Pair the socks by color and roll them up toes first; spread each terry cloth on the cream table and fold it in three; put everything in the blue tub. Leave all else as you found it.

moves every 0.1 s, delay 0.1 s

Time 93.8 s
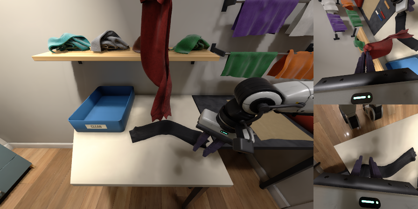C538 R540595301485598509414482547026e620518268 L499484329545557569469582452005e406488272 E500538

L503463508504496497500
L503470506503497498500
L502478504503498499500
L501488502
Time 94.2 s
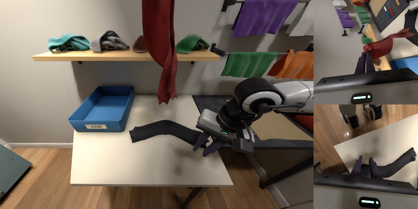C538 R540595301485598509414482547026e620518268 L500469332543552574474585455005e414482270 E500538

L500496501501499499500
hold
hold
hold
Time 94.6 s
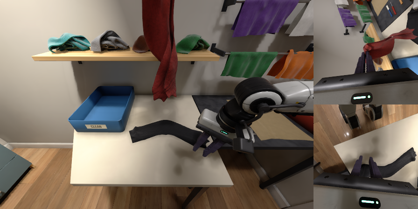C538 R540595301485598509414482547026e620518268 L500467333542551575475586456005e415481270 E500538

hold
hold
hold
hold
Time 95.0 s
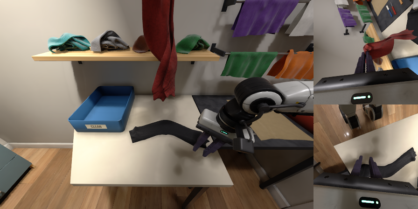C538 R540595301485598509414482547026e620518268 L500467333542551575475586456005e415481270 E500538

hold
hold
hold
hold
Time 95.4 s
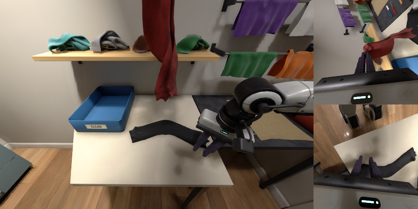C538 R540595301485598509414482547026e620518268 L500468333542551575475586456005e415481270 E500538

hold
hold
hold
hold
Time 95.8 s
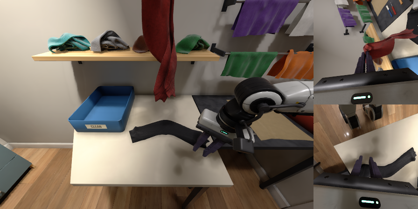C538 R540595301485598509414482547026e620518268 L500468333542551575475586456005e415481270 E500538

hold
hold
hold
hold
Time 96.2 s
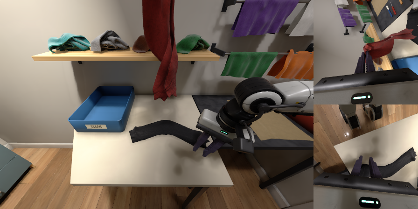C538 R540595301485598509414482547026e620518268 L500468333542551575475586456005e415481270 E500538

hold
hold
hold
hold
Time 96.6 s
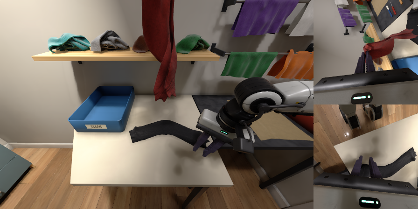C538 R540595301485598509414482547026e620518268 L500468333542551575475586456005e415481270 E500538

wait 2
R500499500 Le498498497
R500497500e498494500 L500501500
R500494500e499491500 Le495496500
R500491500e500490500 Le494495502
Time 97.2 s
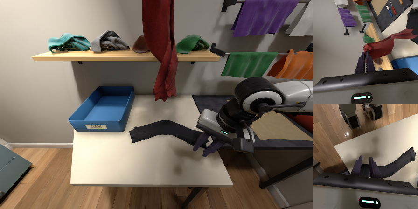C538 R540595301485598509414482547026e620518268 L500468333542551575475586456005e415481269 E500538

R500489500e500488500 Le493493502
R500486500e500486500 Le492492502
R500484500e500484500 Le491490503
R500482500e500482500 Le491489503
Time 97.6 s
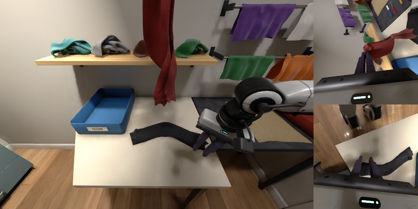C538 R540595301485598509414482547026e620517268 L500473333542551575475586456005e412483270 E500538

R500481500e500481500 Le491488503
R500480500e500480500 Le491488503
R500480500e500479500 Le491487503
R500480500e500479500 Le492487503
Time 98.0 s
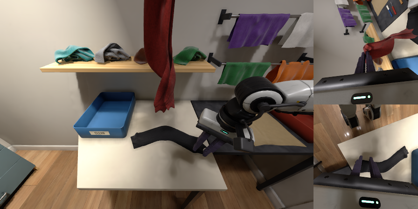C538 R540595302485598509414482547026e620517268 L500482333542551575475586456005e408486271 E500538

R500480500e500480500 Le492487502
R500481500e500480500 Le493487502
R500482500e500481500 L500500500e493488502
R500484500e500484501 Le494489502
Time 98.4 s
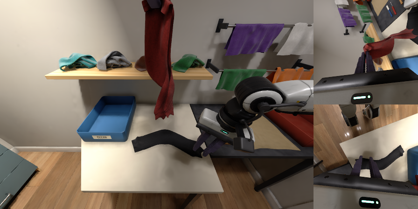C538 R540595302485598509414482547026e620517268 L500491333542551575475586456005e405489272 E500538

R500486500e500486500 Le496491502
R500489500e500488500 Le497493501
R500491500e500491500 L500499500e497495501
R500493500e500494500 Le498496501
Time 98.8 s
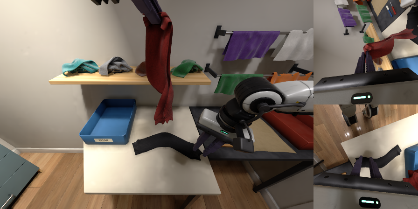C538 R540595302485598509414482547026e620517268 L500497333542551575475586456005e403491273 E500538

hold
hold
hold
L497498501500498500500
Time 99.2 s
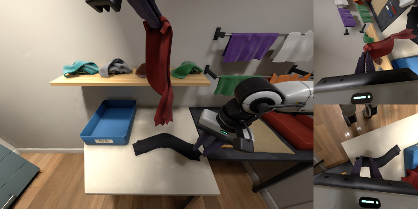C538 R540595301485598509414482547026e620517268 L500499333542551575475586456005e402492273 E500538

L493497502499495500500
L490496503499492500500
L487496504499490500500
L486497504498488500500
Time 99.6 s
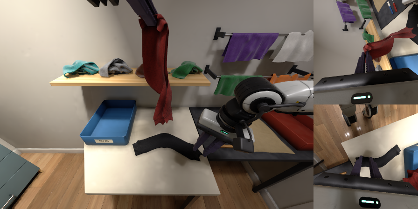C538 R540595302485598509414482547026e620517268 L497498334536552578478585453005e403490272 E500538

L486496504498488500500
L487496504498489501500
L487497504498489501500
L488498504498488500500
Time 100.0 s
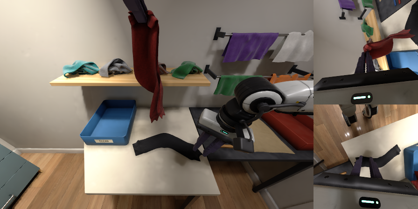C538 R540595302485598509414482547026e620517268 L491496336521555581486584447005e407487271 E500538

L488497504498488500500
L489498503498489501500
L489499503498489500500
L490498504498489500500
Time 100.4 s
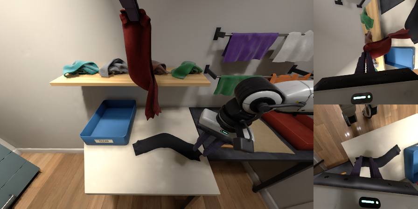C538 R540595302485598509414482547026e620517268 L486495337507558581495582442005e411483270 E500538

L490499504498489500500
L491499503498489499500
L491499503498489499500
L491499503498489500500
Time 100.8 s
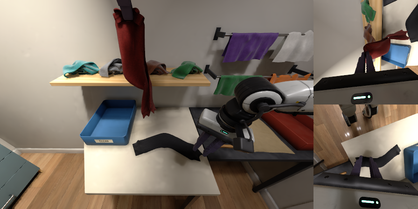C538 R540595302485598509414482547026e620517268 L481495339494560579506580440005e416481269 E500538

L492499503498489500500
L492499504498488500500
L493500503498489500500
L495500502499491500500
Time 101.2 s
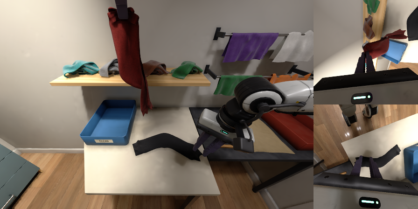C538 R540595302485598509414482547026e620517268 L478495340480563575517577439005e423479270 E500538

L496500502499494499500
L498500501500497500500
L499500500500499500500
hold
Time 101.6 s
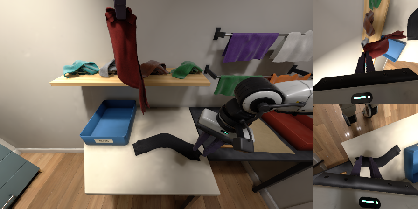C538 R540595302485598509414482547026e620517268 L476495341475564573521577440005e427478270 E500538

hold
hold
hold
R499500500
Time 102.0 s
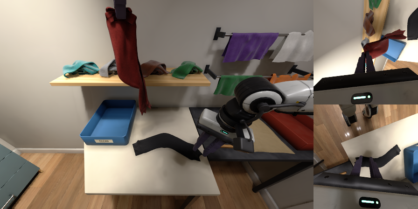C538 R540595302485598509414482547026e620517268 L476495341475564572521577440005e427478270 E500538

R497501501501499501500
R494502504502497502500
R491502506502495503500
R486503509503494504500e499509506
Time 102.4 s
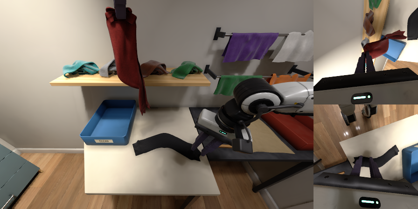C538 R538596303483598510413480544026e620518269 L476495341475564572521577440005e427478270 E500538

R483504510505492504500e498513508
R479504511506491506500e496515509
R475504513507489507500e497516509 L500500500
R473504514508488508500e496518509
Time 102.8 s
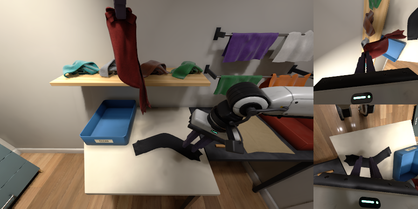C538 R530598307473595514410470531026e619523272 L476495341475564572521577440005e427478270 E500538

R470503515509487509500e498523508
R467501516510487510500e497524508
R465500516511487511500e496526507 Le500498497
R464499516513487512500e497529507
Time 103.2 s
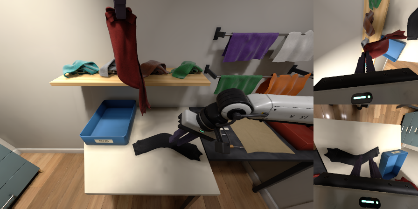C538 R516598314457588520411455508026e617532276 L476494341475564572521577439005e427478270 E500538

R464498516514487512500e497532504
R465496516515487513500e495536502
R467493517516489513500e495535500
R470492517518491513500e495536497
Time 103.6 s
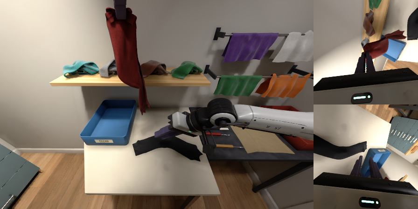C538 R500597321437573527422441479026e614546279 L476495341475564572521577439005e427477269 E500538

R473491517519492513500e494539494
R478491518519493512500e494540491
R484491519519495511500e496539487
R489492519520498510500e495539484
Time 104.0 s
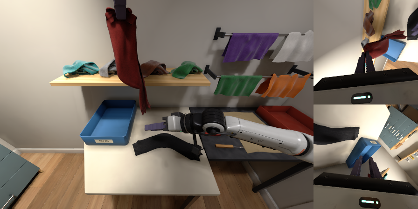C538 R489593329422551536437438453026e612562277 L476495341475564572521577439005e427477269 E500538

R495494518520500509500e495538481
R501496518520502507500e495536478
R507498518520504506500e494534475
R511501517519505504500e494532473
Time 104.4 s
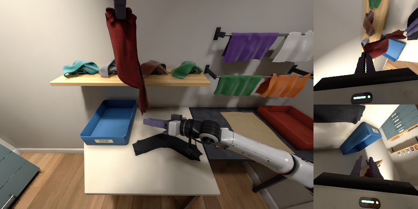C538 R488591337417528549444448436026e609578269 L476495341475564572521577439005e427478269 E500538

R516505515518506502500e494530472
R519508513517507500500e494528471
R521511511516507498500e494525470
R522512508515507497500
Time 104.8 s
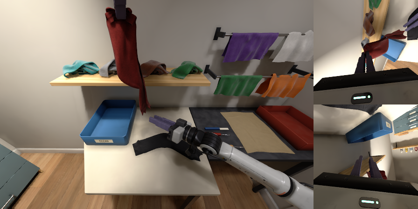C538 R496593344422512562439466429026e607591257 L476495341475564572521577439005e427477269 E500538

R523514505513508497500
R523515503511508496500
R522515502510507495500
R520514500509506495500
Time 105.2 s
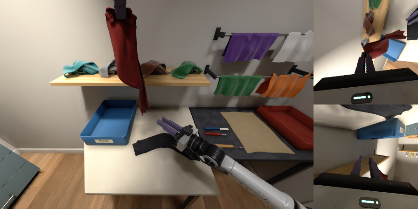C538 R506600346430504571429483431026e605599245 L476495341475564572521577439005e427477269 E500538

R517513499508505495500
R515511498506505495500
R513510498505504496500
R510508498504503497500
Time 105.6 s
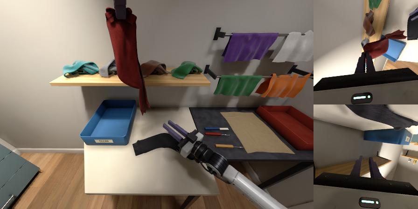C538 R513605345436501576424497436026e604602236 L476495341475564572521577439005e427477269 E500538

R507506499502502498500
R503503499501501499500
R501501500
hold
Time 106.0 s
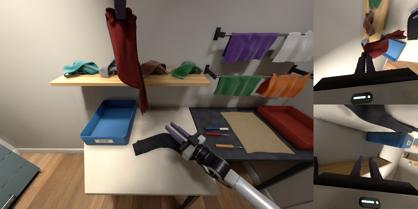C538 R516607344437500578422501437026e603603232 L476495341475564572521577440005e427477269 E500538

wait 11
R500500500500500500540
R500500500500500500540 L504501500
R500500500500500500540 L509502500
R500500500500500500540 L515504500
R500500500500500500540 L518505499
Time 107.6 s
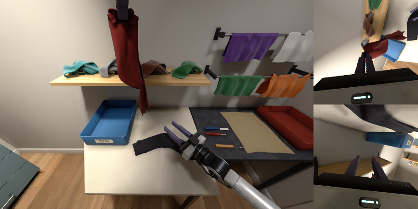C538 R516607345437500578422501437058e603603232 L478495341475564572521577439005e428477270 E500538

R500500500500500500535 L519506499
L519507499
L519508500
L518508500
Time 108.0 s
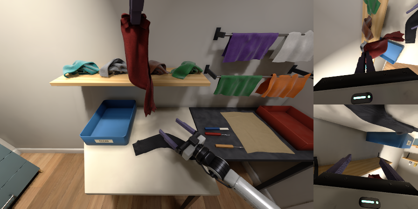C538 R516607345437500578422501437112e603603232 L486498340475564572521577440005e435477271 E500538

L517509500
L517509499
L517509499
L516509499
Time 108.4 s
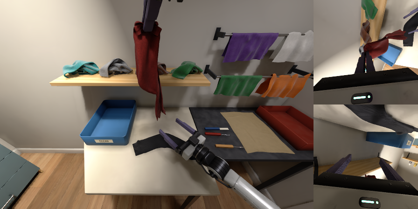C538 R516607345437500578422501437112e603603232 L494502340475564572521577439005e442478272 E500538

L516510499
L516511499
L517512499
L517512499
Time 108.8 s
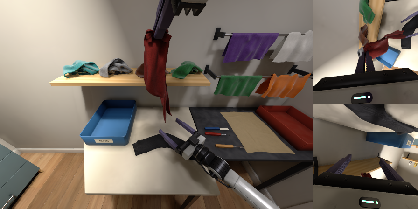C538 R516607345437500578422501437112e603603232 L501506340475564572521577440005e448480273 E500538

L514513499
L510514499
L505516500
L501517500
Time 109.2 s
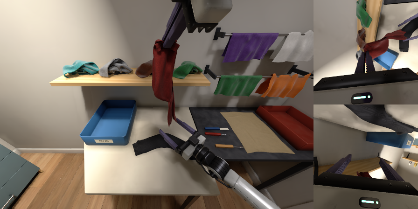C538 R516607345437500578422501437112e603603232 L508512339475564573521577440005e452481274 E500538

L499518500
L500519500
L500520500
L500520500
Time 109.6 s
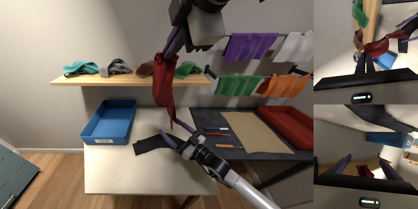C538 R516607345437500578422501437112e603603232 L508520339475564573521577440005e451483277 E500538

L500517500
L500512500
L500506500
hold
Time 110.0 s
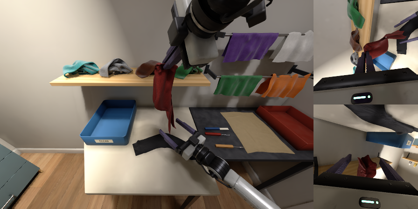C538 R516607345437500578422501437112e603603232 L508527339475564573521577440005e451485279 E500538

hold
hold
L500500500
hold
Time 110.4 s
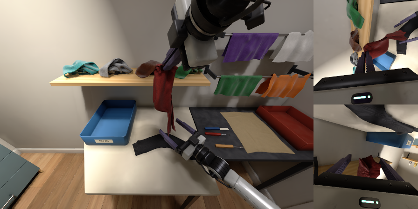C538 R516607345437500578422501437112e603603232 L508528340475564572521577439005e451486279 E500538

hold
hold
hold
hold
